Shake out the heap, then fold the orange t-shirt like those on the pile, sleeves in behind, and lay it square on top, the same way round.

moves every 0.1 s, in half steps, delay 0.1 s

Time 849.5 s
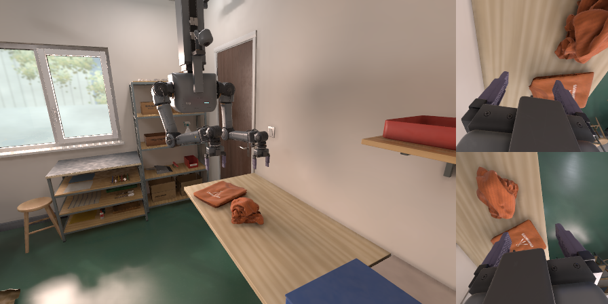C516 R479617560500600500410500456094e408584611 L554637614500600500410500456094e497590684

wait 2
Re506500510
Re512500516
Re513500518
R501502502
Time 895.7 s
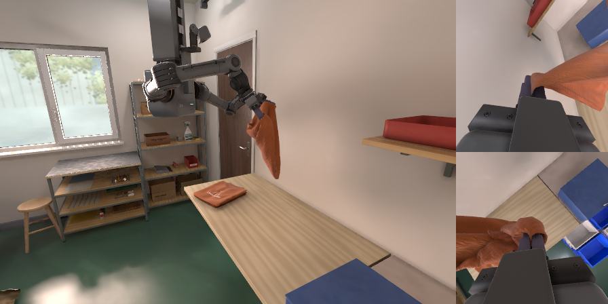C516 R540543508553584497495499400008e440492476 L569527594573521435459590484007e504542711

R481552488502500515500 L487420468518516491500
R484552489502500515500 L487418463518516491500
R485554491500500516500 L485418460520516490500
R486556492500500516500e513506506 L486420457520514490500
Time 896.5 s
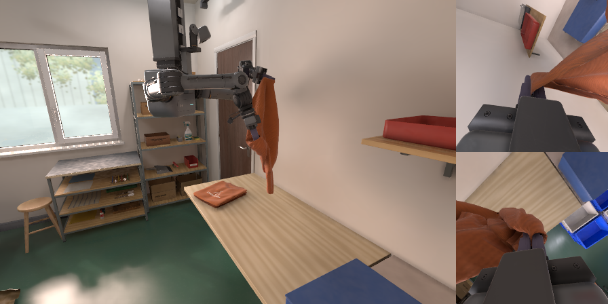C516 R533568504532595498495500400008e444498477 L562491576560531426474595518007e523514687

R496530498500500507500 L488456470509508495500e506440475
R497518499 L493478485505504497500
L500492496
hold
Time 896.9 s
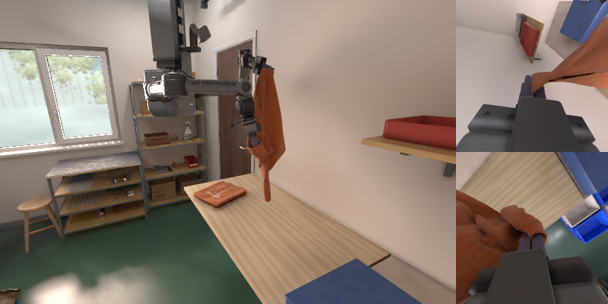C516 R532575504526597499495500400008e447500479 L560481569557534425479594527007e525502679

hold
hold
hold
hold
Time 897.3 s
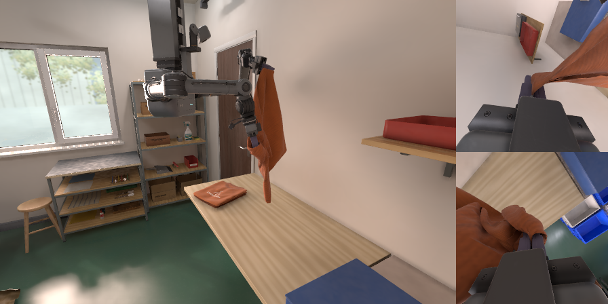C516 R532575504526597498495500400008e447500479 L560481569557534425479594527007e525502679

hold
hold
hold
hold
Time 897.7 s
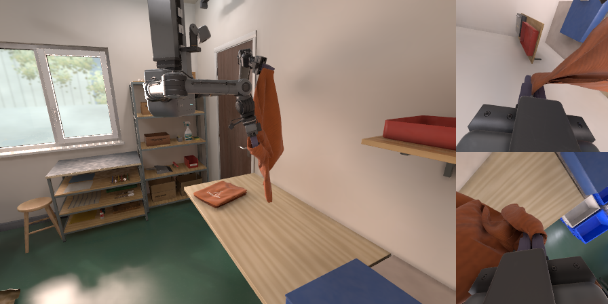C516 R532575504526597498495500400008e447500479 L560481569557534425479594527007e525502679

hold
hold
hold
hold
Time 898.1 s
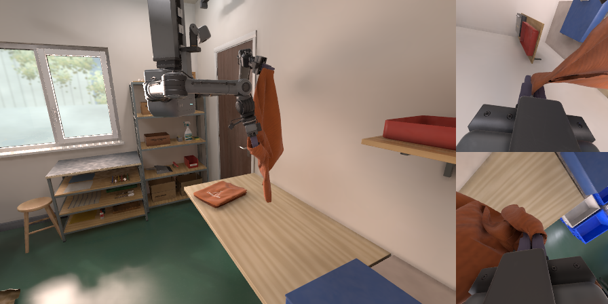C516 R532575504526597498495500400008e447500479 L560481569557534425479594527007e525502679

hold
hold
hold
hold
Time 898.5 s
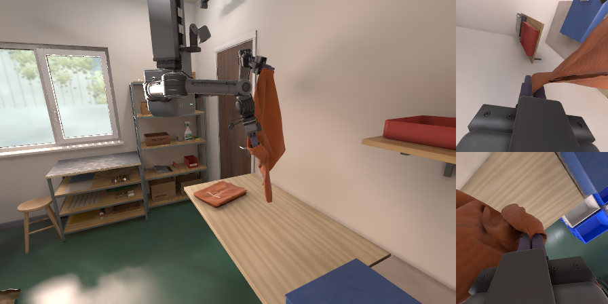C516 R532575504526597498495500400008e447500479 L560481569557534425479594527007e525502679

hold
hold
hold
hold
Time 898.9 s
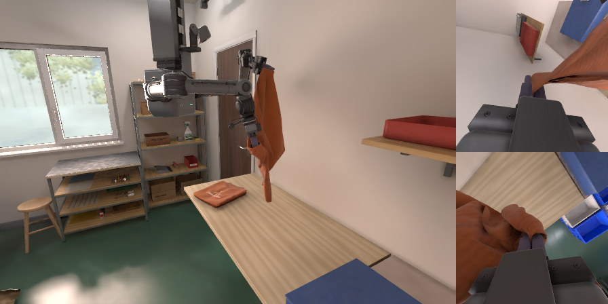C516 R532575504526597498495500400008e447500479 L560481569557534425479594527007e525502679

hold
hold
hold
hold
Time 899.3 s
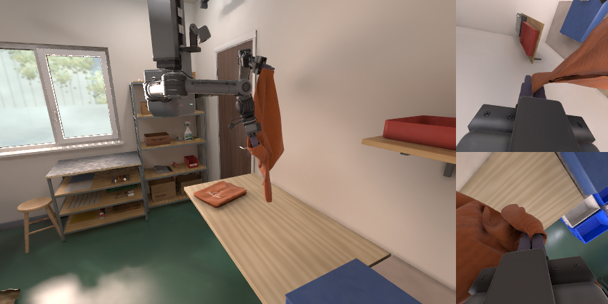C516 R532575504526597498495500400008e447500479 L560481569557534425479594527007e525502679

hold
hold
hold
hold
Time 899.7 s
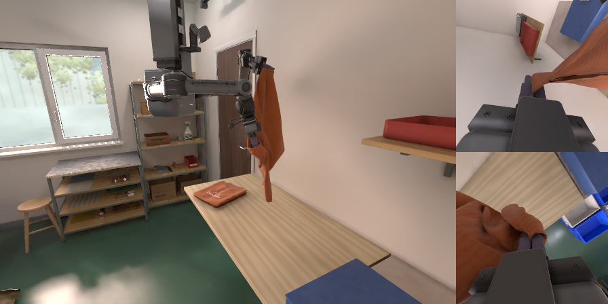C516 R532575504526597498495500400008e447500479 L560481569557534425479594527007e525502679

hold
hold
hold
hold
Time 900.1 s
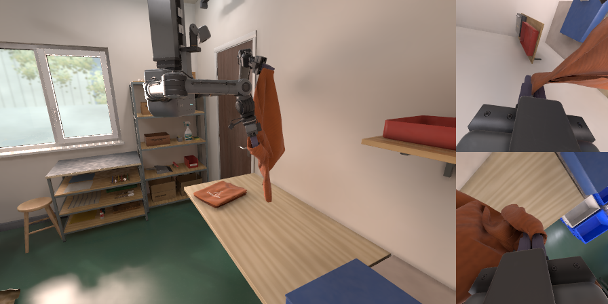C516 R532575504526597498495500400008e447500479 L560481569557534425479594527007e525502679

hold
hold
hold
hold
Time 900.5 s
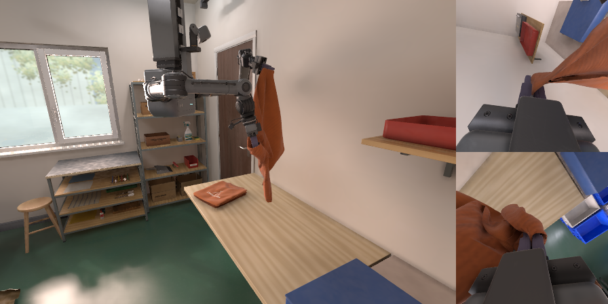C516 R532575504526597498495500400008e447500479 L560481569557534425479594527007e525502679

hold
hold
R500500500500500500540
R500500500500500500540
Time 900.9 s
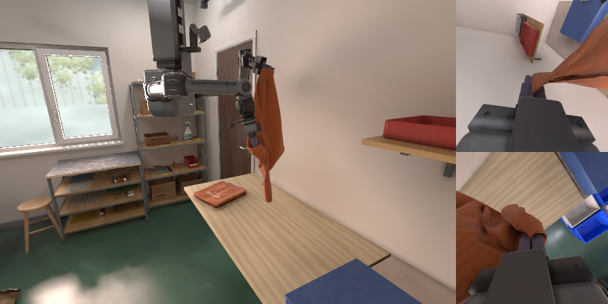C516 R532575504526597498495500400008e447500479 L560481569557534425479594527007e525502679

R499502498500500500540
R499502498500500500540
R500500500500500500540
hold
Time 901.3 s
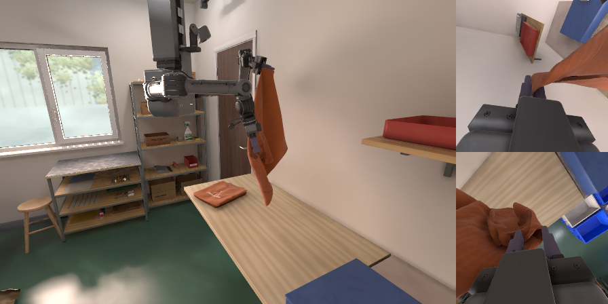C516 R532575503526597499495500400047e447500479 L560481569557534425479594527007e525502679

hold
hold
hold
hold
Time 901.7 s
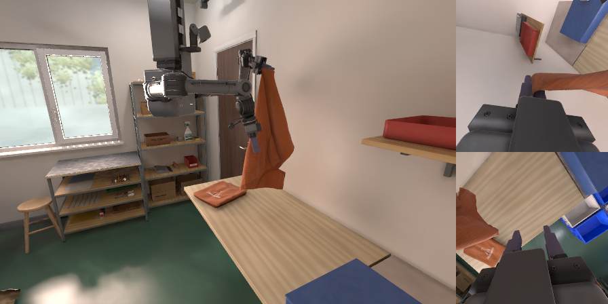C516 R532575504526597499495500400052e447500479 L560481569557534425479594527007e525502679

hold
hold
hold
hold
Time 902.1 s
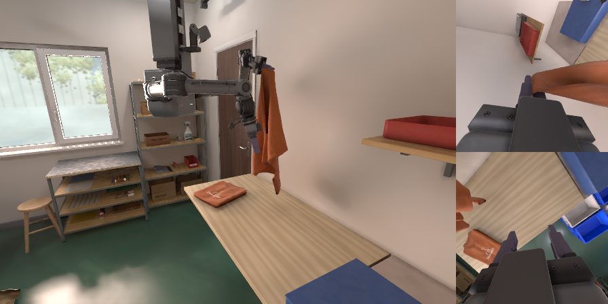C516 R532575504526597499495500400066e447500479 L560481569557534425479594527007e525502679

hold
hold
hold
R498486501
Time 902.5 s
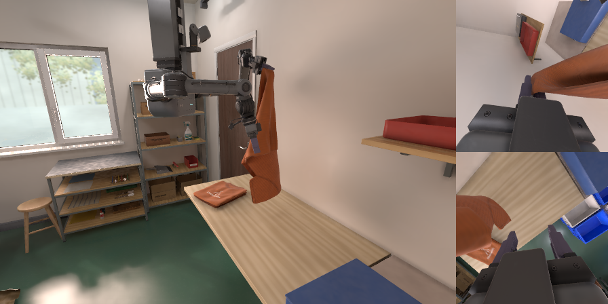C516 R532575504526597499495500400066e447500479 L560481569557534425479594527007e525502679

R496468500e494476499
R490454499
R483448499499500498500
R476462499501496490500
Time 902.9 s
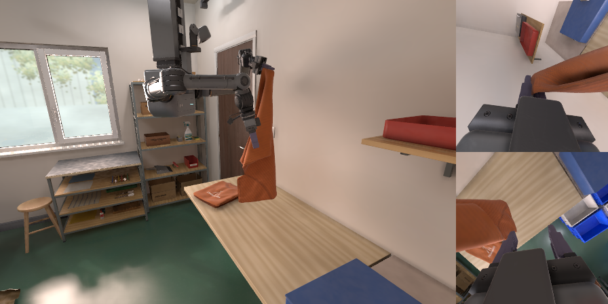C516 R531568503526596498495500400066e446497478 L560481569557534425479594527007e525502679

R471484494502490480500
R464500491501486476500
R463502492502486473500
R465502493501486471500
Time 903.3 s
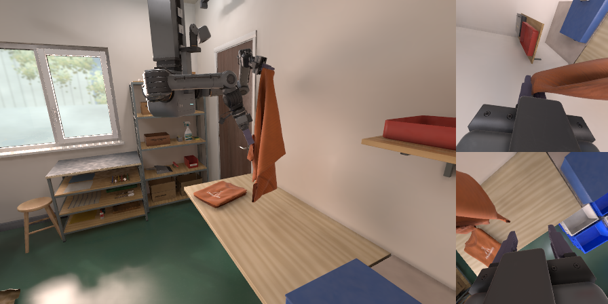C516 R524564502541591502503500400066e432498472 L560481569557534425479594527007e525502679

R469502495501486471500
R479502504504486472500
R487504513505486474500
R491506520508486474500
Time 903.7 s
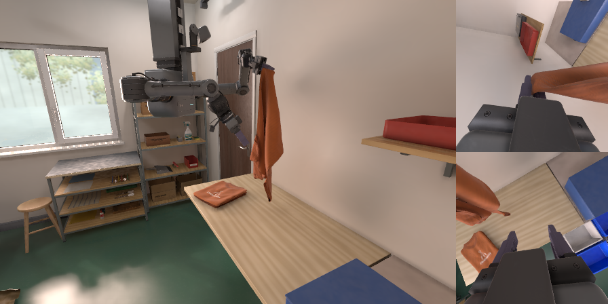C516 R518565502558581508514500401066e411503467 L560481569557534425479594527007e525502679

R489510523509486473500
R486516527509486473500
R486518530508486474500
R486520534508486474500
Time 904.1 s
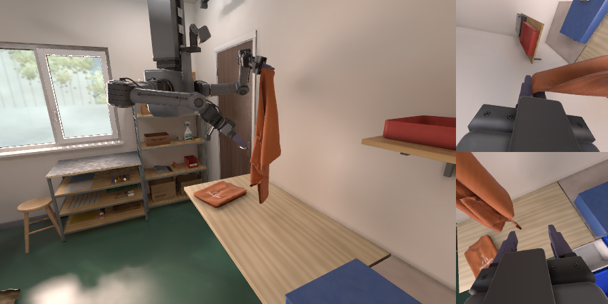C516 R515568508572567520524503403066e398507466 L560481569557534425479594527007e525502679

R484524538509486473500
R481528542509486473500
R479530543509486473500
R481530545509486473500
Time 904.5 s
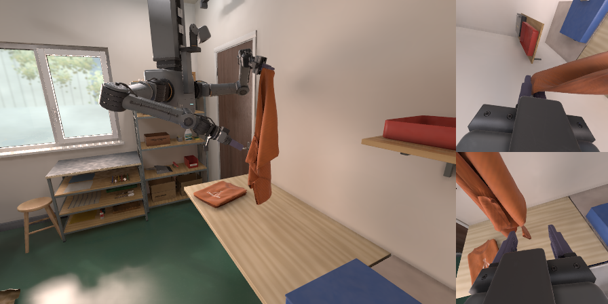C516 R511573517580550532535503406066e391510467 L560481569557534425479594527007e525502679

R480532548508486474500
R481528542507488477500
R487522532506492482500
R492514517503496489500
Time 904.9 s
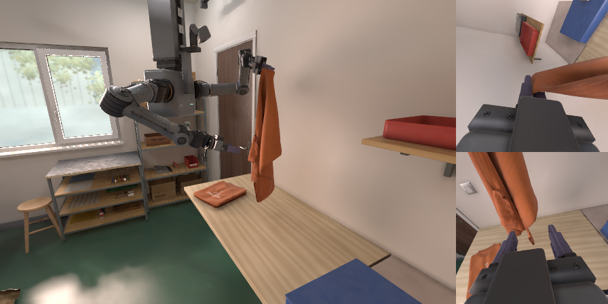C516 R507580526584534542544501410066e391514467 L560481569557534425479594527007e525502679

hold
R500500500
hold
hold
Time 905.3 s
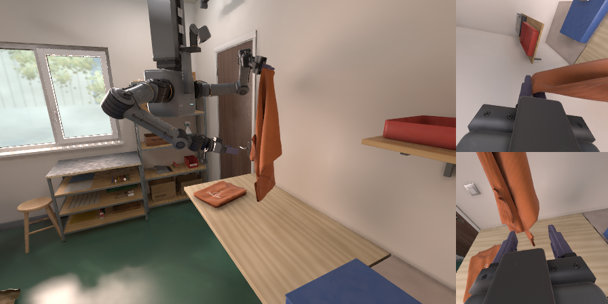C516 R506581527585531543545500411066e393516467 L560481569557534425479594527007e525502679

hold
hold
hold
hold
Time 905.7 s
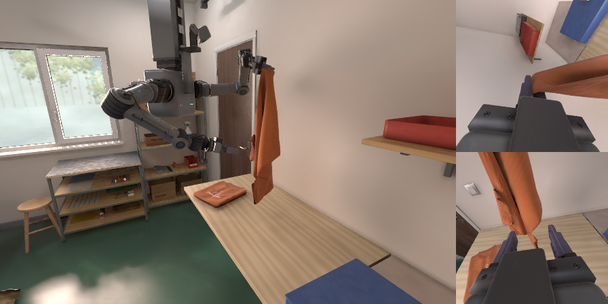C516 R506581527585531543545500411066e393516467 L560481569557534425479594527007e525502679

hold
hold
hold
hold
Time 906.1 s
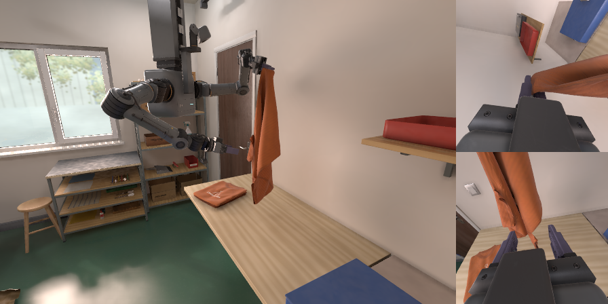C516 R506581527585531543545500411066e393516467 L560481569557534425479594527007e525502679

hold
hold
hold
hold
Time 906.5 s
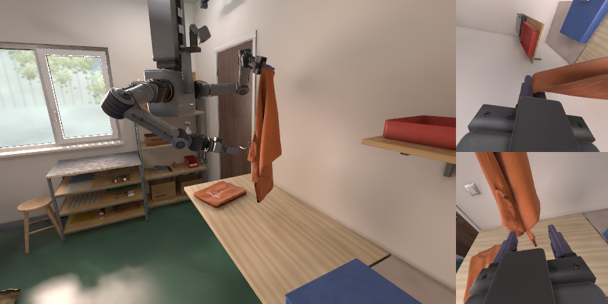C516 R506581527585531543545500411066e393516467 L560481569557534425479594527007e525502679

hold
hold
hold
hold
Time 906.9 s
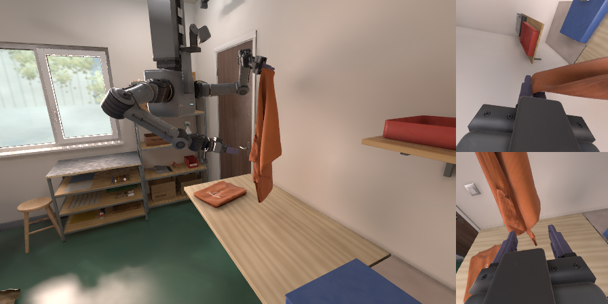C516 R506581527585531543545500411066e393516467 L560481569557534425479594527007e525502679

hold
hold
hold
hold
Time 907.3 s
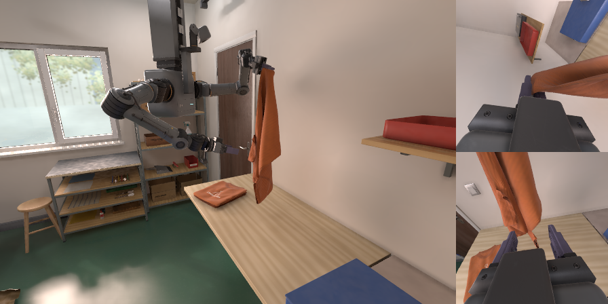C516 R506581527585531543545500411066e393516467 L560481569557534425479594527007e525502679

hold
hold
hold
hold
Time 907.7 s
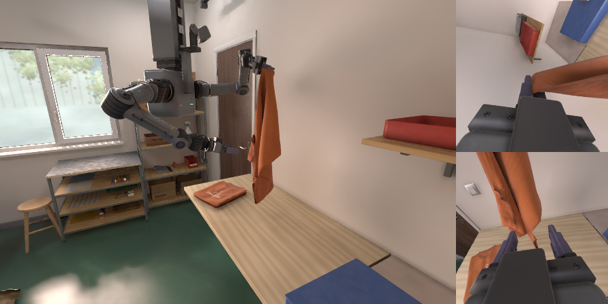C516 R506581527585531543545500411066e393516467 L560481569557534425479594527007e525502679

hold
hold
hold
hold
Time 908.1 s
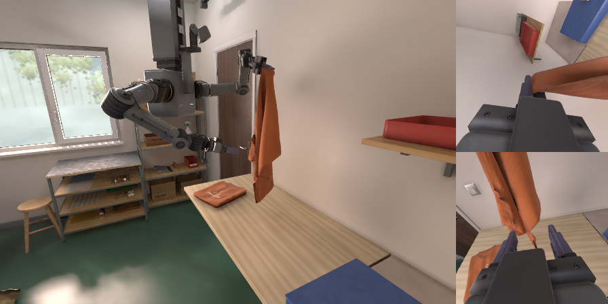C516 R506581527585531543545500411066e393516467 L560481569557534425479594527007e525502679

hold
hold
hold
hold
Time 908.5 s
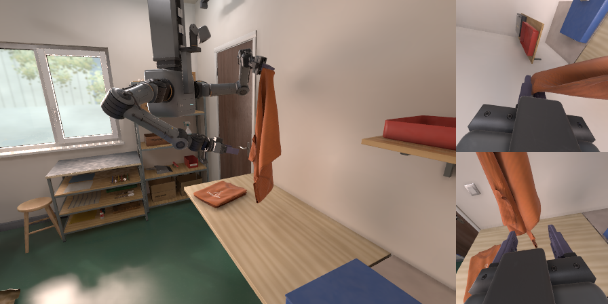C516 R506581527585531543545500411066e393516467 L560481569557534425479594527007e525502679

hold
hold
hold
hold
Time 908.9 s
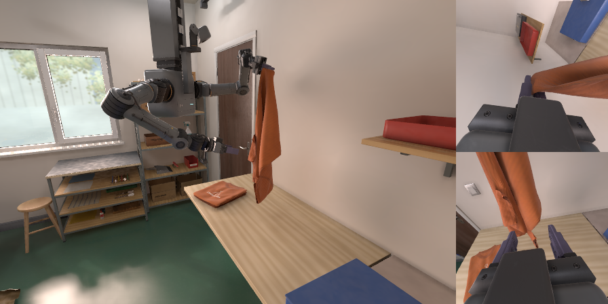C516 R506581527585531543545500411066e393516467 L560481569557534425479594527007e525502679

hold
hold
hold
hold
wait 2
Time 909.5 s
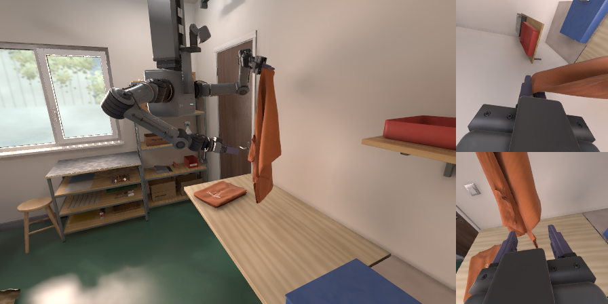C516 R506581527585531543545500411066e393516467 L560481569557534425479594527007e525502679

hold
hold
hold
R500504500 L497504499505500504500e499486498
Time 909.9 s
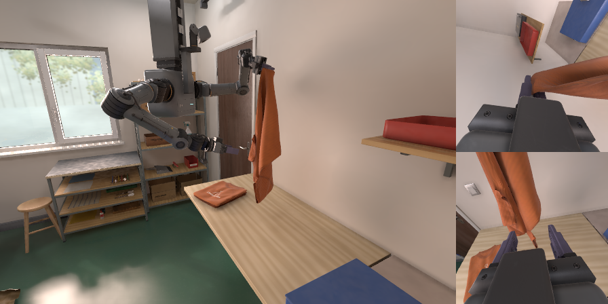C516 R506581527585531543545500411066e393516467 L560481569557534425479594527007e525502679

R498510501 L497510502511498510500e499466494
R498516504 L493516504517496516500e496446490
R498518504 L491520505521496520500e493434485
R498520501e513504499 L491522505525496522500e491434482
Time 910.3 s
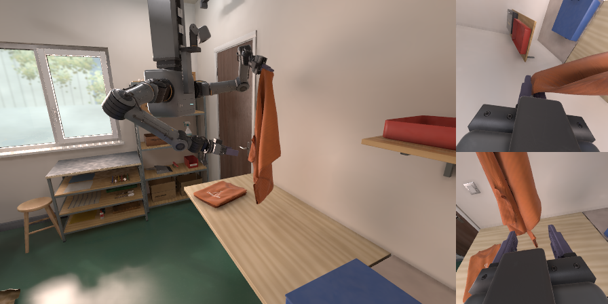C516 R506583528585531543545500411066e394517467 L559484570555545430471589535007e525495678

R498520501 L490522506526496524500e488432477
R498520501 L490522506526494524500e482424478
R496522505 L491522508525494525500e475418482
R497520502 L489520509524496523500e471420483
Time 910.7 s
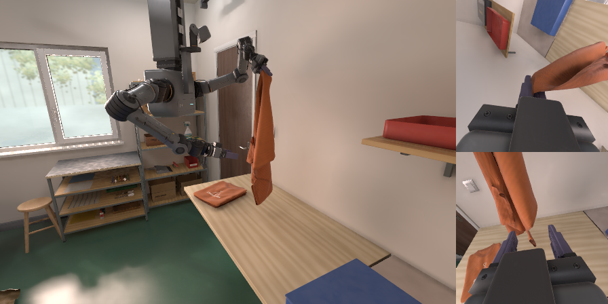C516 R505588528585531543545500411066e396518467 L557489571547567442455574549007e522480674

R498520501 L489518509525496522500e468424475
R499520503 L491516508525496522500e465426465
R499518503 L490516506524496523500e462432457
R497518502 L490516506524494523500e459438448
